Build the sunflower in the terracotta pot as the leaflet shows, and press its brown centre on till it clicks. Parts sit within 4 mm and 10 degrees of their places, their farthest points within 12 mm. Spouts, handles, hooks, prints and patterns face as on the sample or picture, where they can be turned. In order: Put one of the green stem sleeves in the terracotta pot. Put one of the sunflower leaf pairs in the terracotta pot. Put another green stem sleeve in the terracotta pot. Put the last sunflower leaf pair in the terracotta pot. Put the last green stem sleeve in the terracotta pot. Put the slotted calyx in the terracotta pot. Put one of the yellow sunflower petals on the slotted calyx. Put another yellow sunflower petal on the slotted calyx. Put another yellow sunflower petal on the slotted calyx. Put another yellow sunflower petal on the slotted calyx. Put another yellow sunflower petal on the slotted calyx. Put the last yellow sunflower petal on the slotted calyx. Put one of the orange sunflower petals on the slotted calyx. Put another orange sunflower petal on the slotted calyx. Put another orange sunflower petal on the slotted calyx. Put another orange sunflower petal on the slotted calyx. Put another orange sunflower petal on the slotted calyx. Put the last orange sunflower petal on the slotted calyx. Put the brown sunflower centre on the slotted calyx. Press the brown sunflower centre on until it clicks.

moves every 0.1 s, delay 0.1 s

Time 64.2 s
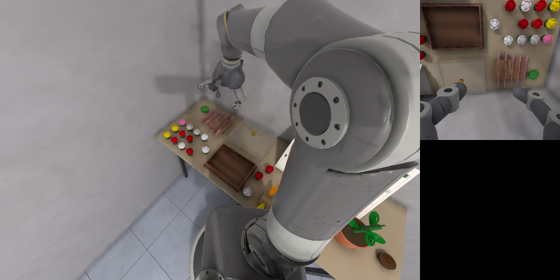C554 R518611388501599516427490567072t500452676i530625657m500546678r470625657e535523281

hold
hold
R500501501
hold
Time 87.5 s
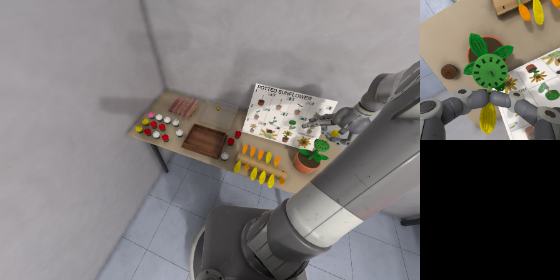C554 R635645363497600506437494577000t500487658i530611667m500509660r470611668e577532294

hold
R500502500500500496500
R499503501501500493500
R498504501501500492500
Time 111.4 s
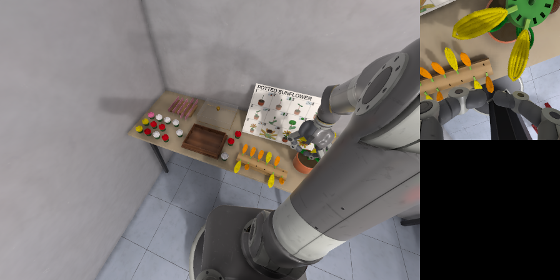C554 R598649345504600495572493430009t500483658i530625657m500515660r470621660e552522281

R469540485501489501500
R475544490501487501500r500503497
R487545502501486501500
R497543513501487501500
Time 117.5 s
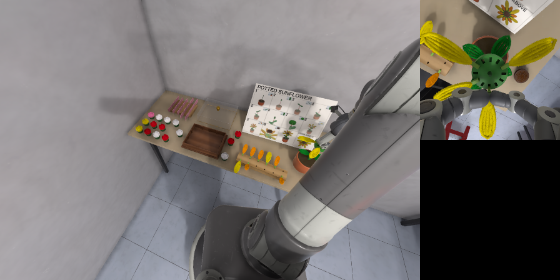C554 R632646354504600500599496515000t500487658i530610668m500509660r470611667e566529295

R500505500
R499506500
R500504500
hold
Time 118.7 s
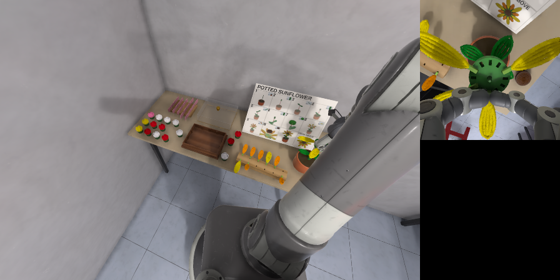C554 R632651354504600500599496515000t500487658i530610668m500509660r470611667e568530297

Rt500501500
Rt500501500m500499500
Rt500498500m500502500
Rt500497500m500503500
Rt500496500i500505497m500505500r500504497
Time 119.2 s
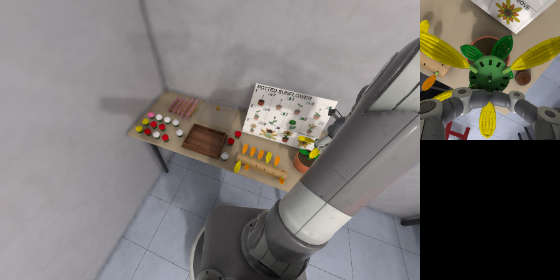C554 R632651354504600500599496515000t500487658i530610668m500509660r470611667e568530297

Ri500509493r500509494
Ri500510492m500503500r500511492
Ri500508493r500508493
R499494500i500506495r500504496
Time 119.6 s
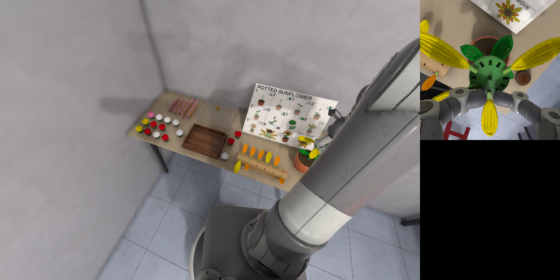C554 R632651354504600500599496515008t500483658i530618663m500514660r470620661e568530297

R499484499i500504497r500505496
R492477494500502500500r500505496
R479475485500505500500r500505496
R466480478500508500500
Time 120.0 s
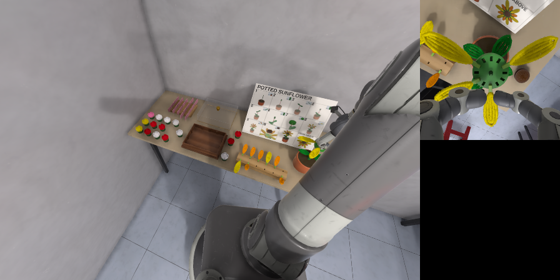C554 R630645353504600500599496514009t500483658i530625657m500515660r470623658e565528293

R458491473500510500500
R454501472499511500500
R453508473499511501500
R453513475499511501500
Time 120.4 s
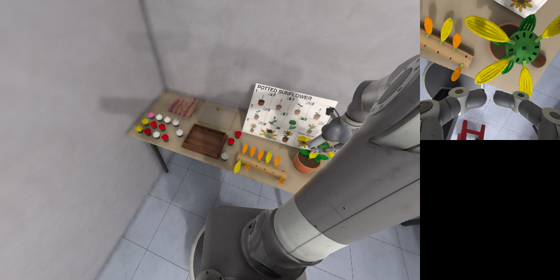C554 R613640342505600500600495500009t500483658i530625657m500515660r470625657e553522277

R453517478499511501500
R453522485500511500500
R455529492500511500500
R460534502500510501500
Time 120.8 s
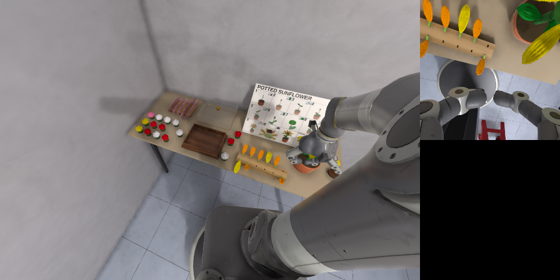C554 R593647333505600499598495482009t500483658i530625657m500515660r470625657e546521266

R467538513500509501500
R476539524500509501500
R485538534500509500500
R494536539501508500500
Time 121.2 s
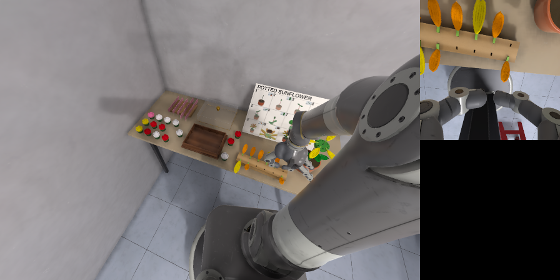C554 R579661336504600498595495470009t500483658i530625657m500515660r470625657e549522277

R501534540501506500500e518518554
R504530533501505500500e516518545
R504526522501504500500
R502517511
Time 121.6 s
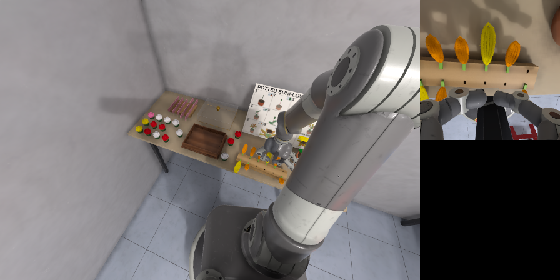C554 R576677352504600497591495460009t500483658i530624657m500515660r470625657e556529301

hold
hold
R501500500
hold
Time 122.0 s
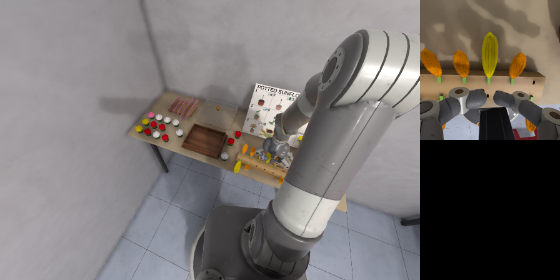C554 R577683356504600498590495457009t500483658i530624657m500515660r470625657e557532306

R501504500
R501512500
R500518500
R500518501
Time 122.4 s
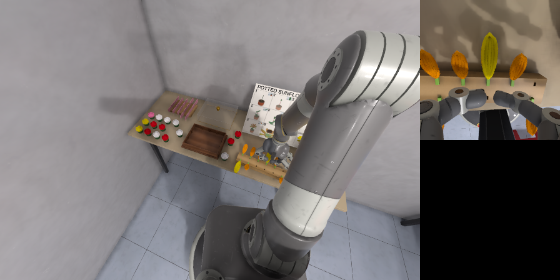C554 R577686356504600498590495457009t500483658i530624657m500515660r470625657e557533308

R500515500
R500511500501500500500
R500507500
hold
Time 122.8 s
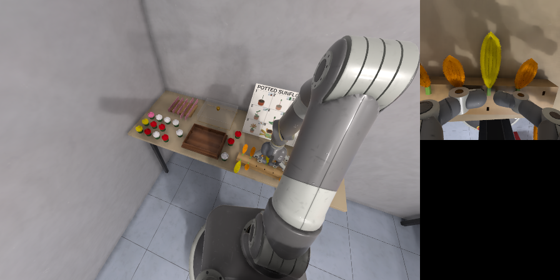C554 R577693356504600498590496457009t500483658i530624657m500515660r470625657e559536314

hold
hold
hold
hold
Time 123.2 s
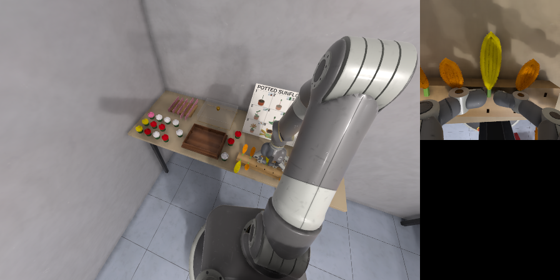C554 R577693356504600499590496457009t500483658i530624657m500515660r470625657e559537314

hold
Rt500503500m500498500
Rt500505500m500495500
R500501500
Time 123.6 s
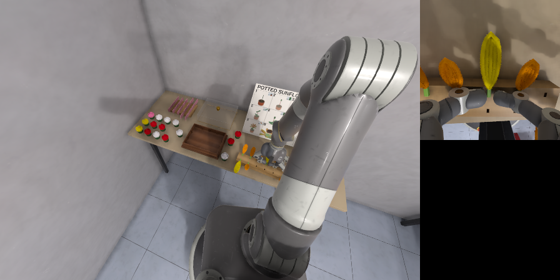C554 R577693356504600499590496457008t500483658i530624657m500515660r470625657e559537314

Rt500504500m500495500
Rt500499500m500498500
Rt500500499i500499501m500498499r500497503
Ri500496503r500494505
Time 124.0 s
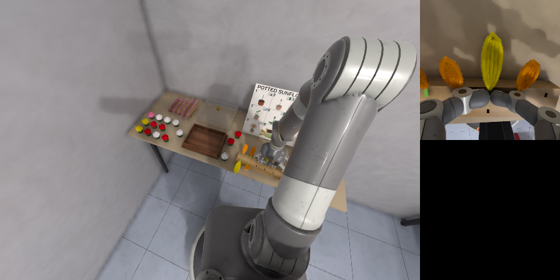C554 R577693356504600499590496457000t500487658i530624657m500510660r470625657e559537314

R500501500t500502499i500495505m500498499r500494505
R500501500i500495504r500495504
Ri500493505r500494504
Ri500494505r500494505
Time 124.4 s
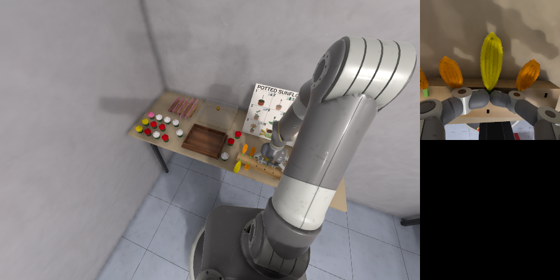C554 R577694356504600499590496457000t500487657i530620661m500509660r470619662e559537314

R500494500i500494504r500494504
R500485500i500496503
R501475496500499500500
R502469490500498500500
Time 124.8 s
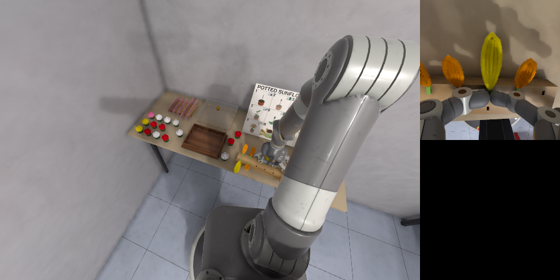C554 R577691356504600499590496457000t500487658i530612667m500510660r470611667e558535312

R505467478500495500500
R506468466499493501500
R505467460500492501500
R502466460500491500500
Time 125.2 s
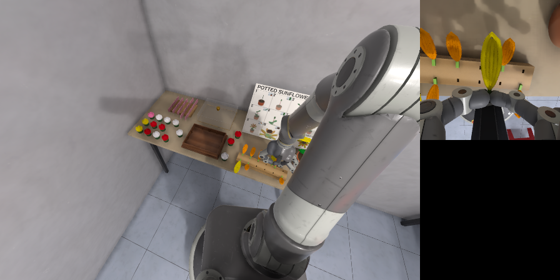C554 R579677347504600499593496464000t500487658i530611667m500510660r470611667e555527295

R498462465499491500500
R497456474499492500500
R503453488499492500500
R512453500499492500500
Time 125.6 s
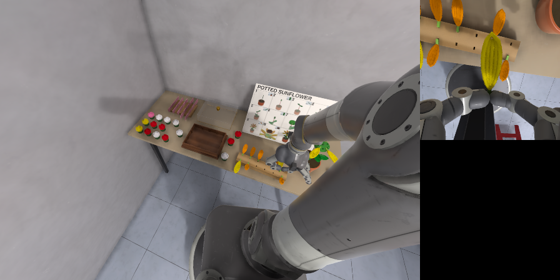C554 R579659332504600501597496476000t500487658i530611667m500510660r470611667e546521268

R524462515499491500500
R533473526499491501500
R539483532499492501500
R542490533499492500500
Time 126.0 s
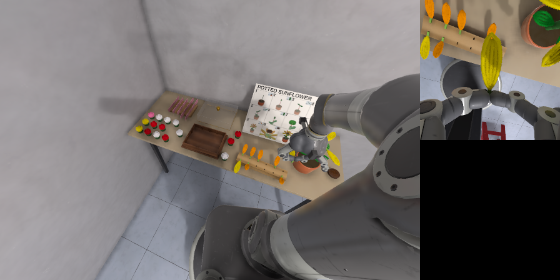C554 R586644336504600502599496488000t500487658i530611667m500510660r470611667e545520264

R542495533500492499500
R542498533501493499500
R542500533501493500500
R542502533501493500500
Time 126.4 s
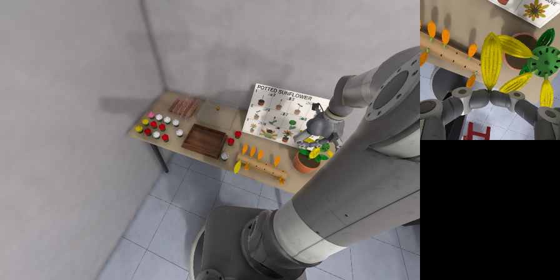C554 R606640352503600501600497501000t500487658i530611667m500510660r470611667e554523280

R541505532501493499500
R538508530501493499500
R530510524501495499500
R519512516501497499500
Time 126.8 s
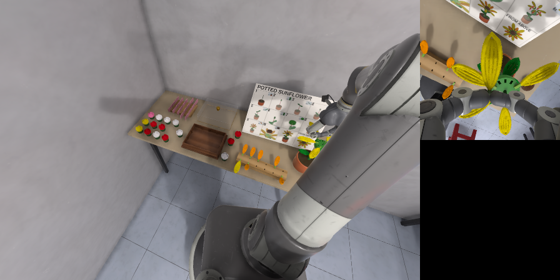C554 R624642366503600501599497512000t500487658i530611667m500510660r470611667e565529296

R509508508501498499500
hold
hold
hold
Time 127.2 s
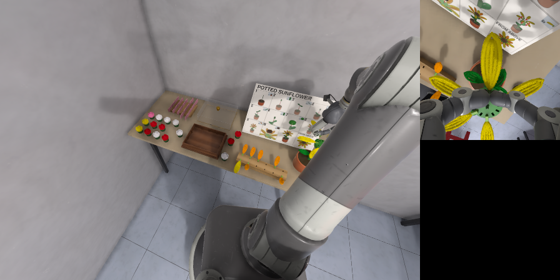C554 R629645370503600502599497515000t500487658i530611667m500510660r470611667e569533302

R500500500
R500501498
R501501494501499499500
R501501492
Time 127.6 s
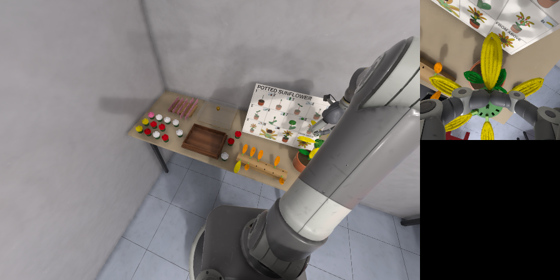C554 R629645370503600502599496515000t500487658i530611667m500510660r470611667e569532301

R500502491501499499500
R500503492
R500503495
R500504499
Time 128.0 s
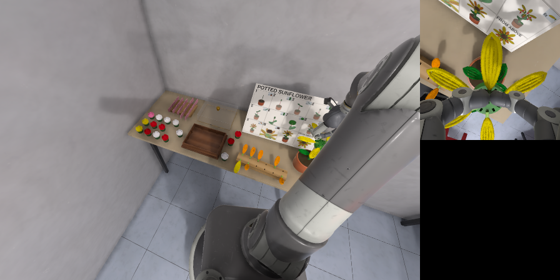C554 R630646366505600504598495517000t500487658i530611667m500510660r470611667e568531299

R500506500
R500506500
hold
hold
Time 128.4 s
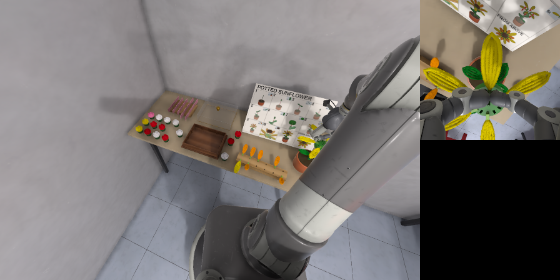C554 R630648366505600504598495517000t500487658i530611667m500510660r470611667e569531299

hold
hold
hold
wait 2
R500502500
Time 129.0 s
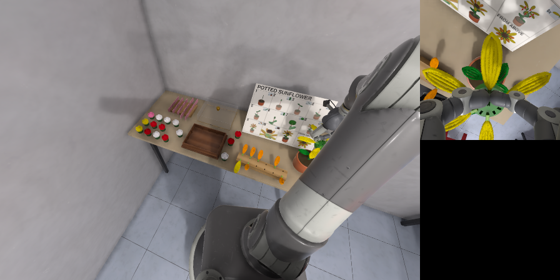C554 R630648366505600504598495517000t500487658i530611667m500510660r470611667e569531299

R500504500
R500505500
R500505500
hold
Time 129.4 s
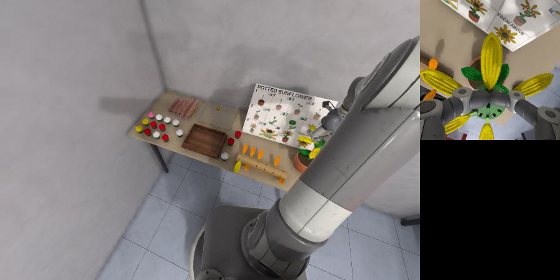C554 R630650366505600504598495517000t500487658i530611667m500510660r470611667e569532300

hold
R500500500
hold
Rm500498499r500499501
Rt500501500m500499500r500499500
Rt500499500m500501500r500500499
Rt500497500m500502500r500501499
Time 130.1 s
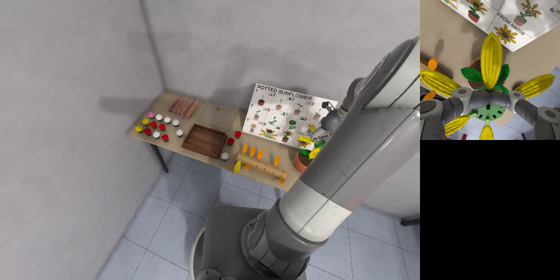C554 R630651366505600504598495517000t500487658i530611667m500510660r470610668e569532300

Rt500496500i500503498m500505500r500504498
Ri500508494r500509495
Ri500510492r500509494
Ri500509493r500508494
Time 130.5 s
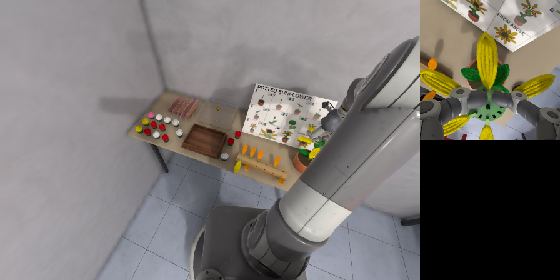C554 R630651366505600504598495517006t500484658i530614665m500513660r470615665e569532300

R500498500t500499500i500506495m500501500r500505496
R499490500r500503497
R495482499r500502498
R481481497500503500500i500501499
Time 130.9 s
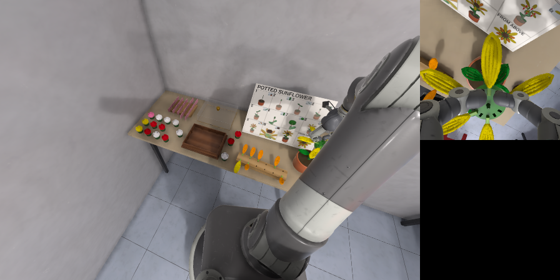C554 R630650366505600504598495517008t500483658i530623658m500515660r470623659e569531299

R464485495500507500500
R454490493500509500500r500501499
R450495492499509501500
R449498492499509501500
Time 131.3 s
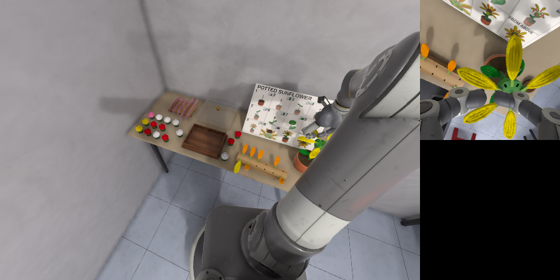C554 R616642364506600504600494508009t500483658i530624657m500515660r470624657e560526292

R448500493499509501500
R448501492499510501500
R449503492499510501500
R450509494499509501500
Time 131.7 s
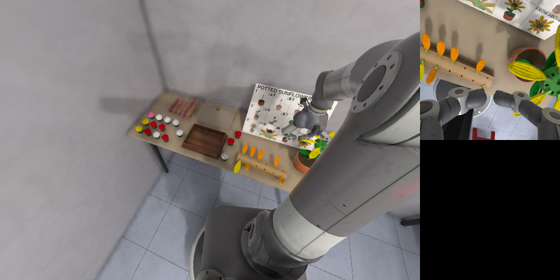C554 R596642361505600503600495495009t500483658i530624657m500515660r470625657e552523283

R451515497499509501500
R455523500499509501500
R459530502499509501500
R462535505500508501500
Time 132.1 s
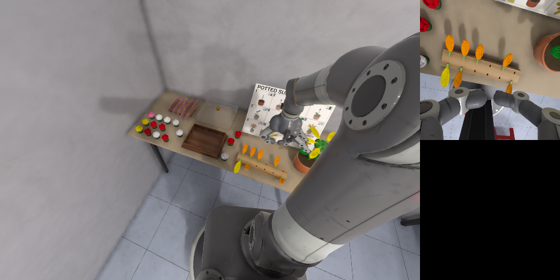C554 R574647358505600501598495481009t500483658i530624657m500515660r470625657e548522280

R464537506500508501500
R465538506500508500500e500508530
R466538507501507500500
R469538506501507501500
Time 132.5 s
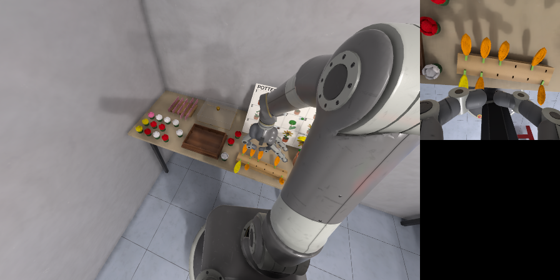C554 R556665361505600499594495467009t500483658i530624657m500515660r470625657e547525292

R473536505500506501500
R481530504500505501500
R489522503
R496512501501501500500
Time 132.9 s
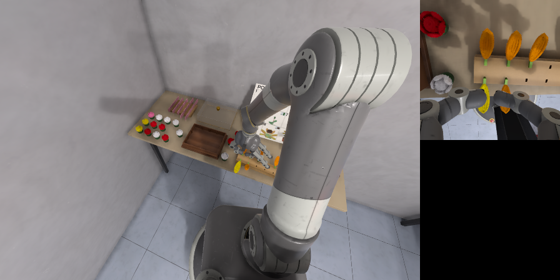C554 R545679362504600498591495459009t500483658i530624657m500515660r470625657e544531306

R499503500
hold
hold
R500509499
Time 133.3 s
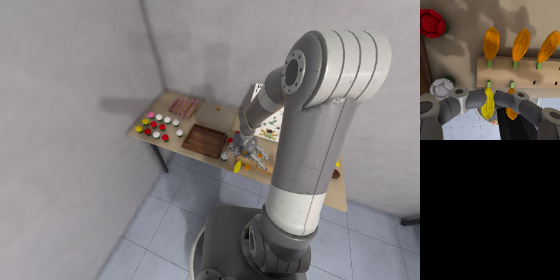C554 R543683363504600498590495457009t500483658i530624657m500515660r470625657e543532309

R500517499
R500519499500500501500
R500516499
R501512499
